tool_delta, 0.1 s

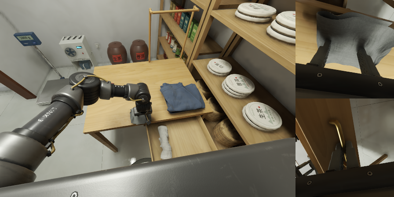R 250 788 24, -12 54 84, 10 84 -53, 8. L -35 685 355, -5 97 24, -98 0 -17, 56. Base. Head -9 54. Camera 1502, 0 81 58, 100 0 0

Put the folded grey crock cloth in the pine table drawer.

R500500500500500500492 L504500501500500500500 E499500
